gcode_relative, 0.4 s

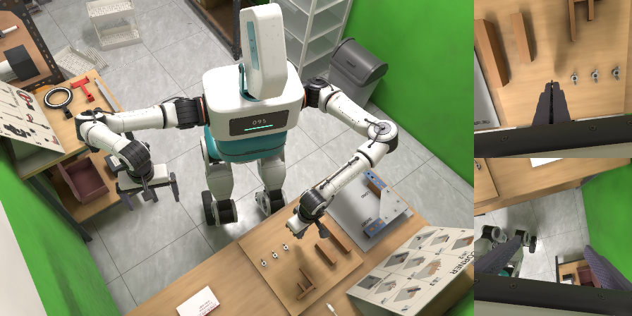R 350 -380 296, 0 0 -100, 0 -100 0, 128. L 471 79 76, 1 0 -100, 40 -92 0, 3. Base. Camera 880 -246 1312, -52 12 -84, 22 98 1

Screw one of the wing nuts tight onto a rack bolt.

T2 G91 G1 X-13.8 Y58.5 Z33.4 A-0.1 B0.0 C16.9 S0.0
